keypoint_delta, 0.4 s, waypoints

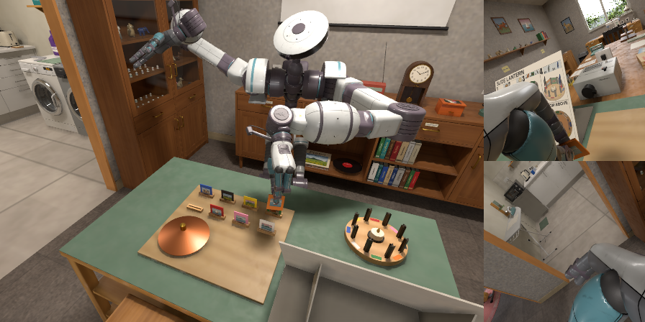R -398 185 1069, -51 36 -78, -67 40 62, 119, tips 21 -14 152, 30 130 154, 6 130 155. L 108 502 591, -7 94 -34, -18 33 93, 0, tips 21 -49 152, 25 -68 155, 9 -55 79. Base. Camera 648, 0 53 85, 100 0 0

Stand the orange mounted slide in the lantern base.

R500500500500501500500501500 L630501453522501500530500502t501492497i501508497m500500500 B500500500
